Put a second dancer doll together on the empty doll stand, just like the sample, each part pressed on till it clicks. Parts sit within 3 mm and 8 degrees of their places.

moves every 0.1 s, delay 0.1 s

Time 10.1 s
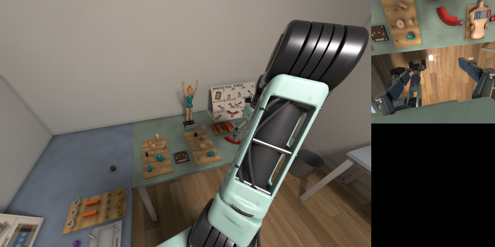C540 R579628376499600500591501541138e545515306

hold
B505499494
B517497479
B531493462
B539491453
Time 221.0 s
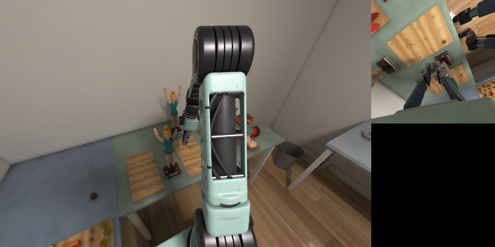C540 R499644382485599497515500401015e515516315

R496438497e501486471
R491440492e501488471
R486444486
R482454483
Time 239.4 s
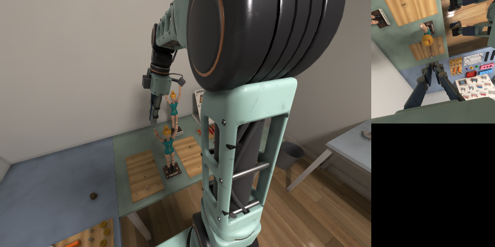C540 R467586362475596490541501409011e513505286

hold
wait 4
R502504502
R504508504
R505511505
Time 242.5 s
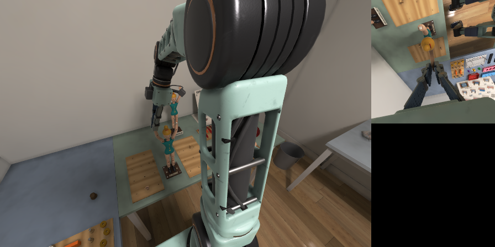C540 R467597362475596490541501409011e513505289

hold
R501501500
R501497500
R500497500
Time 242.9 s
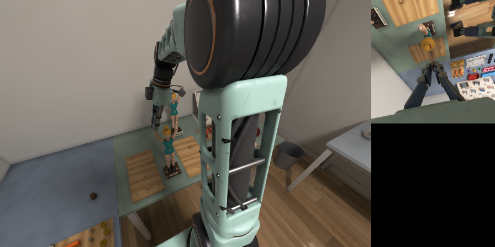C540 R467597362475596490541501409011e513505289

R499497500
hold
hold
R500497500500500500510
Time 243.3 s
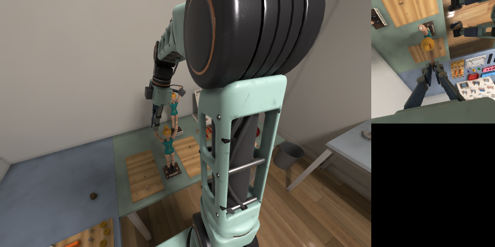C540 R467597362476596489541500409011e513505289

hold
hold
hold
hold
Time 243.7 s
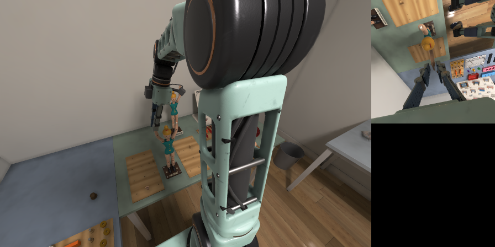C540 R467596362475596489541500409021e513505289

hold
hold
R500495500
R499488499
R498477497
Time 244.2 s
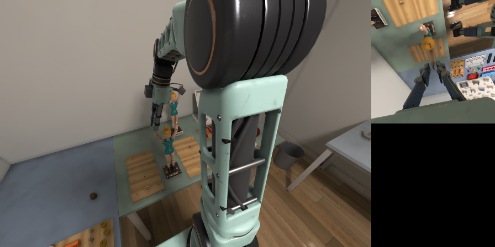C540 R467595362475596489540500409021e513505289

R495471494
R491474488
R487484482500500499500
R486498481500500498500
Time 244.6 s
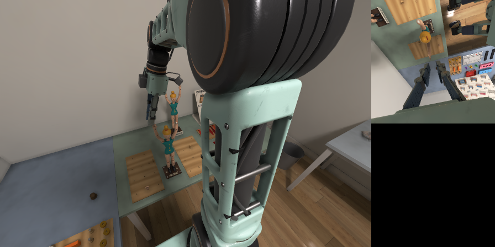C540 R464584358476596490540500409021e513504285

R487512484501500498500
R488529486501499498500
R490541486501500497500
R490550486501500496500
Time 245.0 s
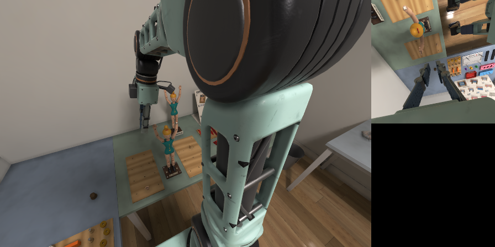C540 R458592351479597491541500409021e513504281

R491555487502500496500
R492557489502500496500
R492556490502500496500
R493557490502500495500
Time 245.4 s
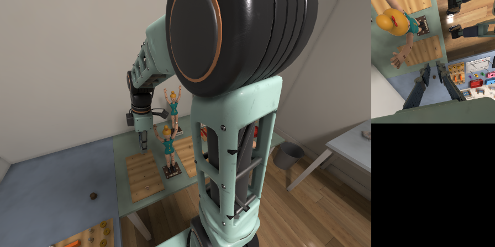C540 R455616346486599493541499409021e510505285

R493558490503500495500
R493557491503500496500e480512527
R493557491502500496500
R494557491502500496500
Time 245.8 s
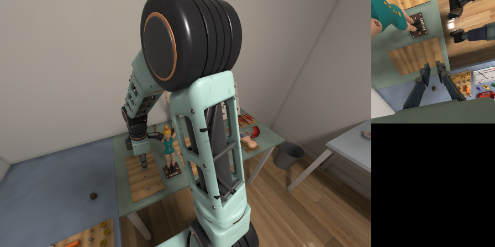C540 R452639342493600496541499409021e501509297

R494556491502500497500
R495549492502500498500
R496539495502500498500
R497527496
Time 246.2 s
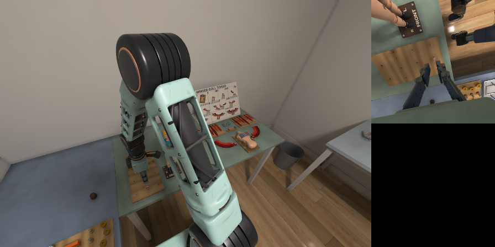C540 R449665337499600498541498409021e487519308

R498515498
R499507499
R500502500
hold
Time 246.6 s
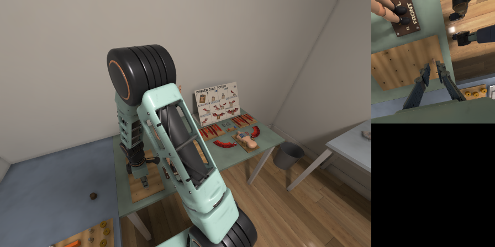C540 R449672336499600499541499409021e481523311

hold
hold
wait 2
R500508499
R499518499
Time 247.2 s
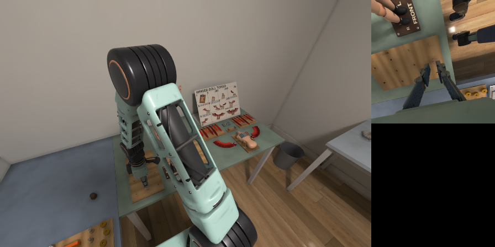C540 R449671337499600499541499409021e481523311

R499525500
R500526500
R500521499
R500515499
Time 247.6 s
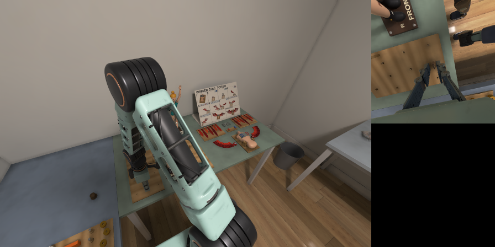C540 R449681336499600498541499409021e476529315

R500507500
hold
hold
R501500500500500500479
hold
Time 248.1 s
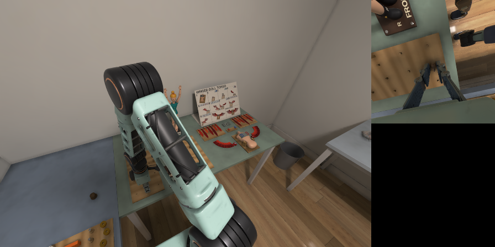C540 R449685336499600499541499409021e474532317

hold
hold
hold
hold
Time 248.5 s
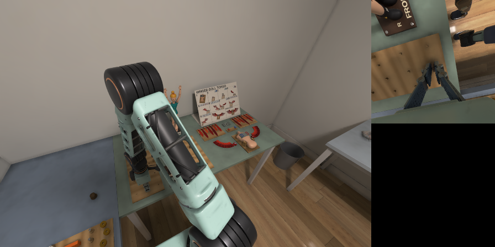C540 R449685336499600499541499409011e474532317

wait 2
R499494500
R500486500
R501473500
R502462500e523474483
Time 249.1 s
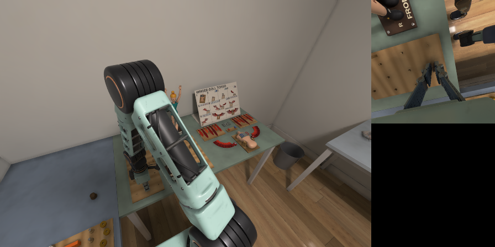C540 R449682336499600499541499409012e475530316

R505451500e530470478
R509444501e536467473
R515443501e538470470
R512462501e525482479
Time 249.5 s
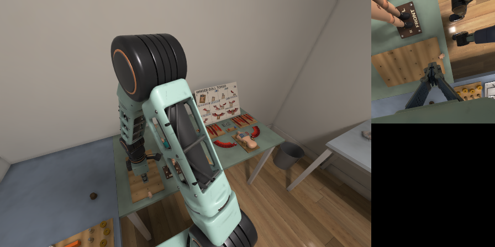C540 R451662337499600499541500409000e488517306

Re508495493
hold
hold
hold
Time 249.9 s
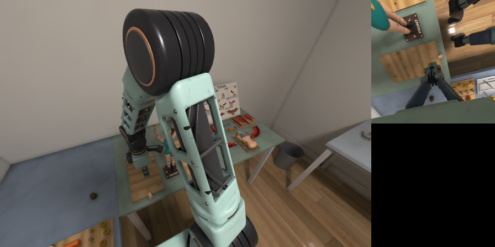C540 R454652337499600499541499409000e495512300

R500502499500496500500
R499505499500492500500
R499509498500485500500
R499512497500477500500
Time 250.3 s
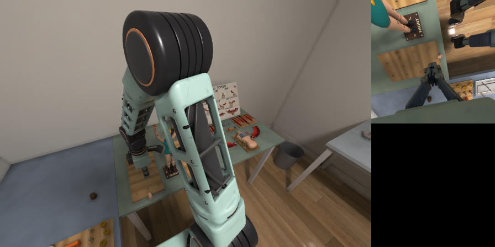C540 R454652337499600499545499411000e494513301

R499514496500470500500
R498515496500465500526
R499515496500462500500
R499514497500462500500
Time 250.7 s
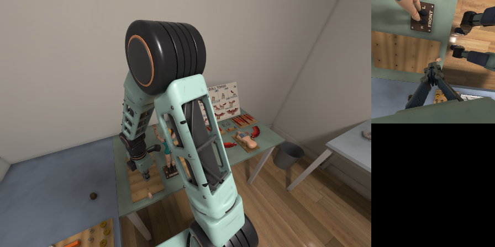C540 R453658335500600498575499434000e492515306

R499514496500462500500
R498514496500462500500
R498515496500462500500e500510517
R499515496500464500500
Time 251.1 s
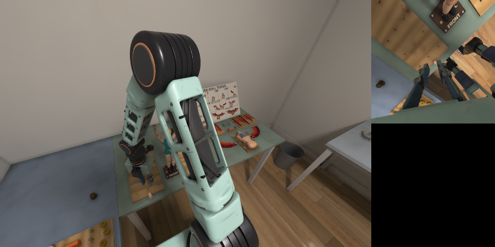C540 R452664333501600498599499487026e491519312

R499514497500468500500
R498512497500474500500
R499510497500482500500
R499507498500489500500
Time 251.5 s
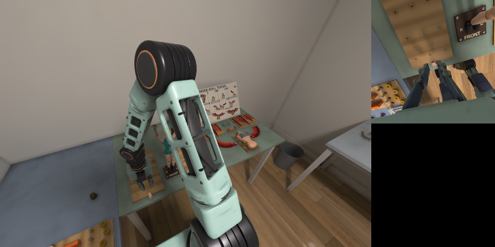C540 R452671331502600498591499542026e490523318

hold
hold
hold
hold
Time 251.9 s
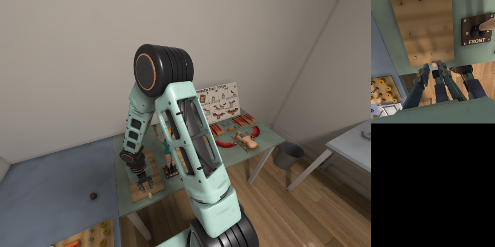C540 R451673331502600498586499551026e489525319

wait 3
R500508500
R501517500
R500522500
R500523500500500501500
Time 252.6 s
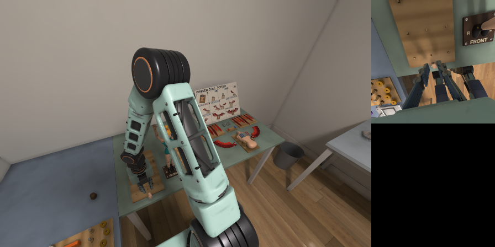C540 R452677331502600498586499550026e487527321

R500519499
R501512499
R500506500
hold
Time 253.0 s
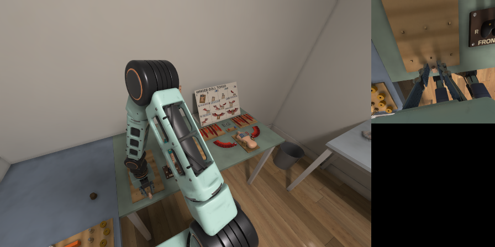C540 R452685331501600498586500550026e481532323

R500500500
R500500500500500500474
R500500500
hold
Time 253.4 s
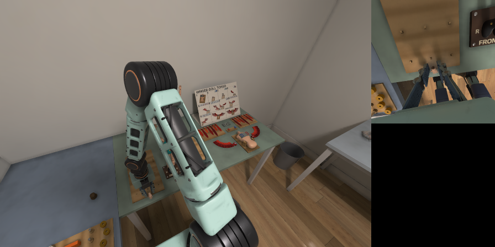C540 R452685331501600498586500550024e481532323

hold
hold
hold
R500495500
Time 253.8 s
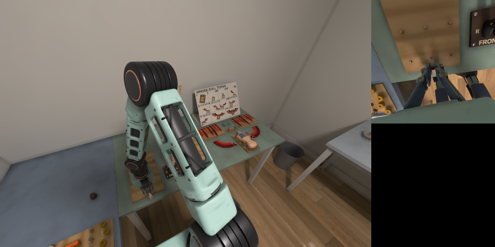C540 R452685331501600498586500550013e481532323

R500490500
R500487500
R499486501
R494491505500502500500
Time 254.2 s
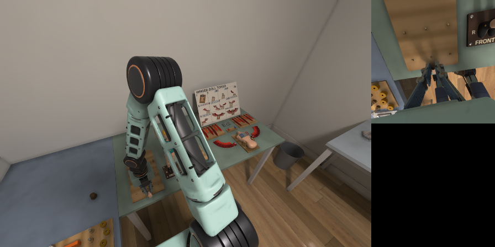C540 R451681331501600498586500550013e483530322

R487498510500504500500
R479503516499507499500
R473504522500509500500
R471504523500509500500
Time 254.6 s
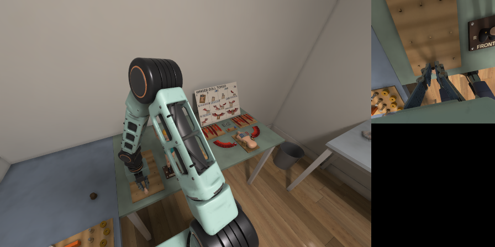C540 R445680336502600498590500543013e484531324

R474503520501508500500e492515510
R481502515501506501500e495511507
R489502509
R495500504
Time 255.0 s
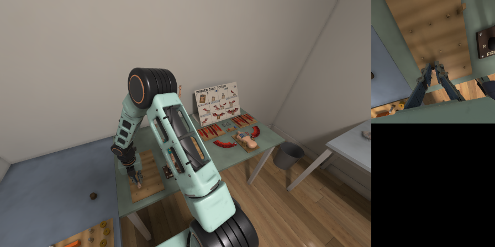C540 R435681343501600498594499534013e480537328

R499500501500500500500
hold
hold
R500500500
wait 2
R500504500
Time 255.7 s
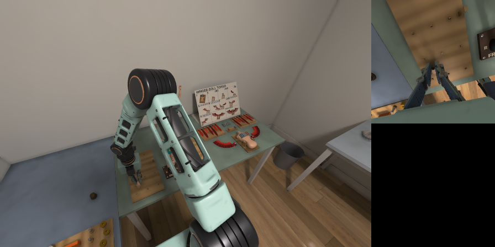C540 R434682345501600498594500534013e480538328

R499508500
R499508500
R500506500
R500504500
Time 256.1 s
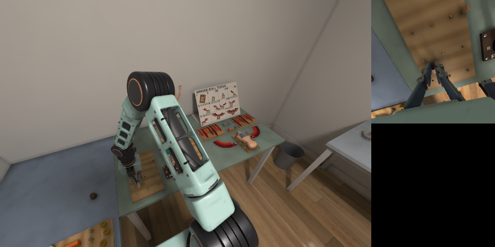C540 R434684345501600498594500534013e479540329

R500504500500500500511
hold
hold
hold
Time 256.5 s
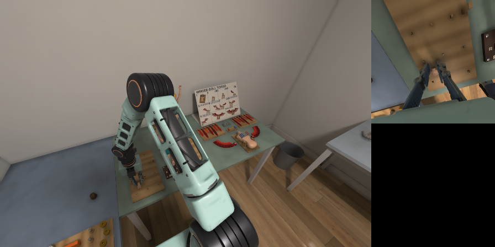C540 R434686345501600498594500534024e478541329

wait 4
R500499500
R500495500
R501488498501500500511
R502479492504498501500
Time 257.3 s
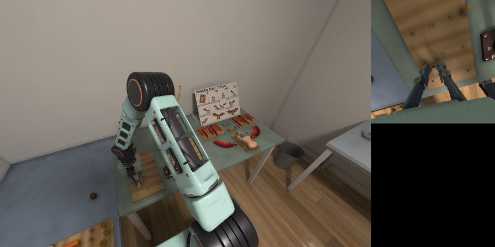C540 R434684345501600498594500534024e478540329

R503474486507495503500
R505477484507494503500
R504485487506496502500
R502493493503498501500
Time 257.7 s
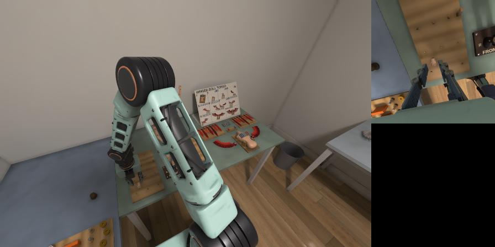C540 R435675340497600506592500539035e480529319

hold
hold
hold
hold
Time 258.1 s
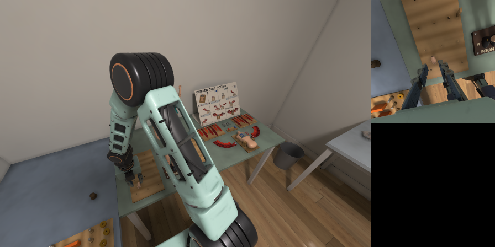C540 R436673338496600509591500541035e480526315

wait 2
R500500500500502500500
R499502501500503500500
R499510502500503500500
R499518502500503500500
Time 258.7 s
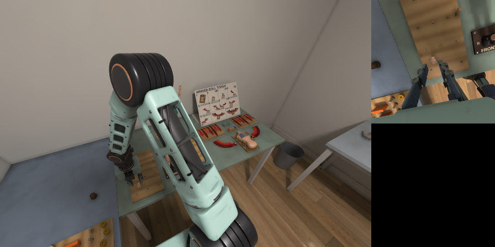C540 R436673338496600509592500539035e479527315

R499522502
R499522502
R499518502
R499511501
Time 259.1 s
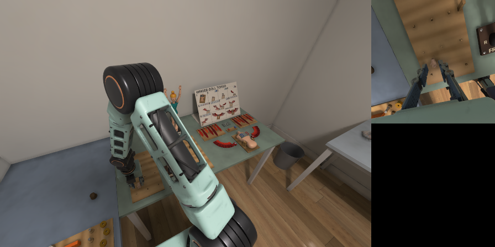C540 R436681339497600509593500536035e473533317

R500505501
R500502500
hold
R500500500500500500465
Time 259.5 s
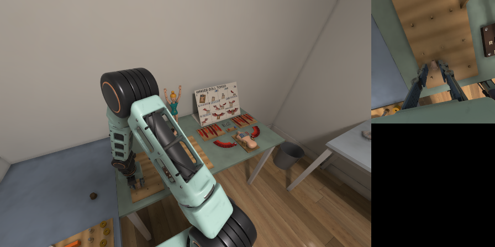C540 R435685339497600509593500536035e471535318

hold
hold
hold
hold
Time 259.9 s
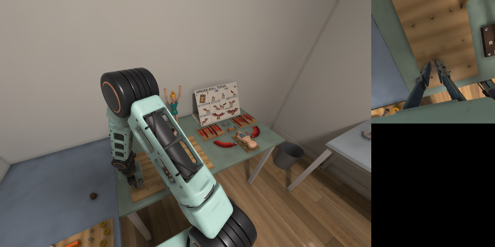C540 R435685339497600509593500536020e471535318

hold
hold
hold
hold
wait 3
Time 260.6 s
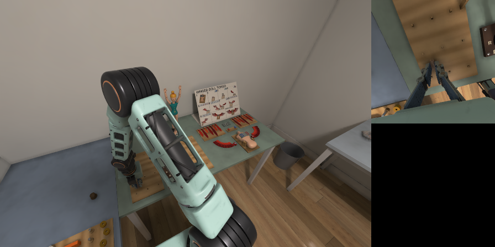C540 R435685339497600509593500536013e471534318

hold
R500503501500500500523
R500501501
hold
R500498500
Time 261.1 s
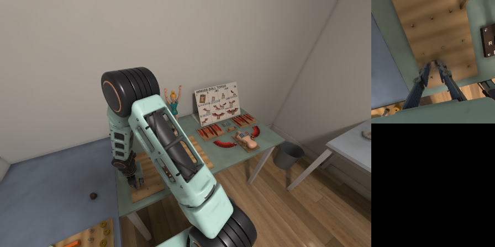C540 R436685340496600509593500536033e471534318

R500497500
R500496500
hold
hold
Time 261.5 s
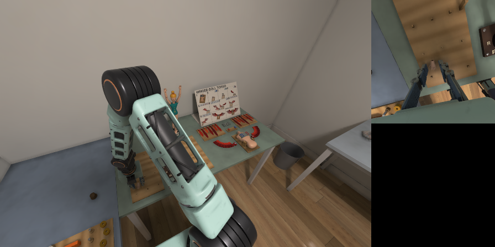C540 R435684340497600509593500536036e472534317

hold
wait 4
R498501506497504498500
R497502512493507497500
R497504513492507497500
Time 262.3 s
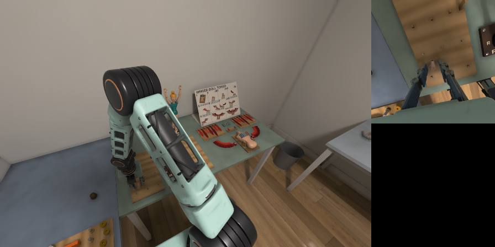C540 R435684341498600508594499534036e473535319

R498503510493506498500
R498503505
R499504502e503505507
R500503499
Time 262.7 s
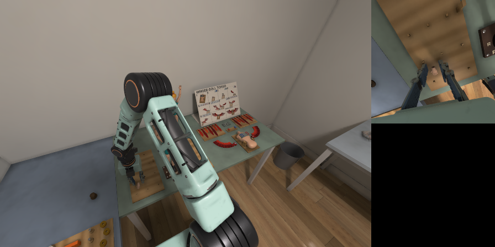C540 R434685345502600498597499526036e477540328

hold
hold
hold
R500501500500500500464
hold
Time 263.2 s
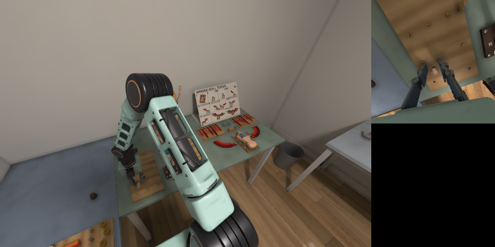C540 R434686345501600498597500526036e478541329

hold
hold
R500500500
hold
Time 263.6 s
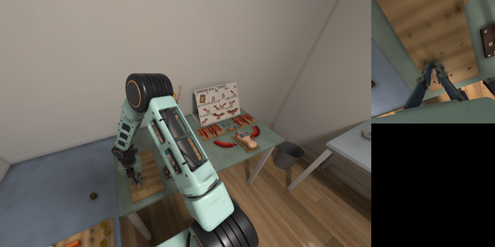C540 R434686345501600498596500526013e477541329

hold
hold
R500495500
R500488500
R501479501
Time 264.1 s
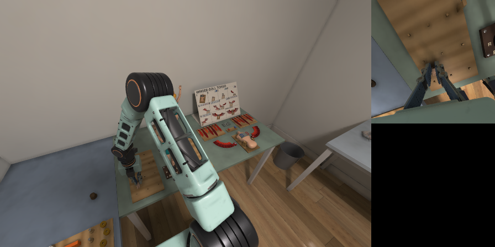C540 R434684345501600498597500526013e478540329

R500473502
R501476503499498500500
R502484507499497499500
R503497513500496500500
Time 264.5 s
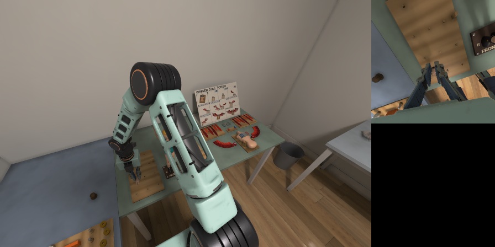C540 R434674346501600498596500528013e483534326

R505508518500494500500
R506514523500493500500
R507516526500492500500
R506514520500494500500
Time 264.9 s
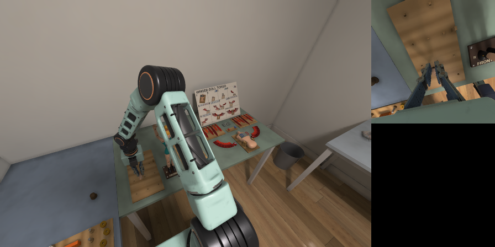C540 R437678355501600498593500537013e485537331

R504508512501497500500
R501503505
R500501502
hold
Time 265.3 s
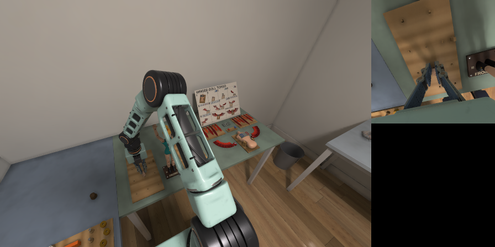C540 R438681359501600498591499541013e486542335

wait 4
R499503500
R499507500
R499509500
R500508500
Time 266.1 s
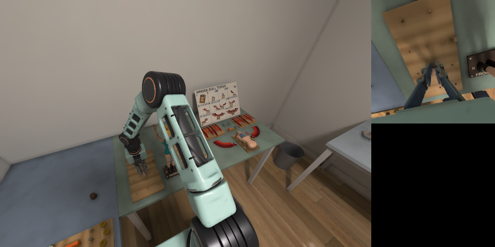C540 R438682359501600498591499541013e485543335

R500505500
R500503500
R500503500
hold
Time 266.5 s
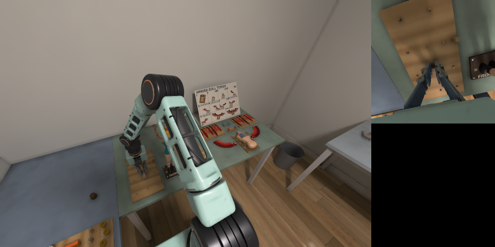C540 R438685359502600498591499541013e484544336

R500503499
R500503499500500500521
R500502499
hold
